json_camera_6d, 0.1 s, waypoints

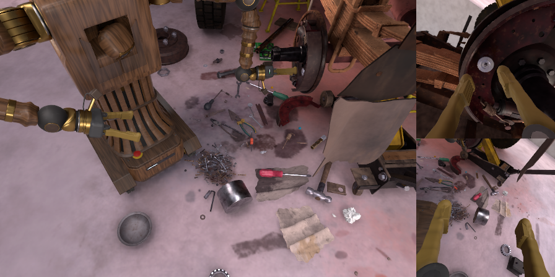R -230 -39 792, 85 6 53, 38 62 -69, 100. L 362 -293 1135, 100 -5 1, -1 -14 99, 38. Camera 1190, -1 -61 -80
{"right": {"position": [-0.230, -0.039, 0.792], "rotation": [0.366, -0.784, -0.501, 0.384, 0.618, -0.686], "gripper": 0.100}, "left": {"position": [0.362, -0.293, 1.135], "rotation": [0.054, 0.989, 0.136, -0.013, -0.136, 0.991], "gripper": 0.038}}

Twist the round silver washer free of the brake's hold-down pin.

{"right": {"position": [-0.229, -0.039, 0.792], "rotation": [0.366, -0.784, -0.501, 0.382, 0.617, -0.688], "gripper": 0.100}, "left": {"position": [0.376, -0.293, 1.137], "rotation": [0.051, 0.990, 0.131, -0.017, -0.130, 0.991], "gripper": 0.038}}
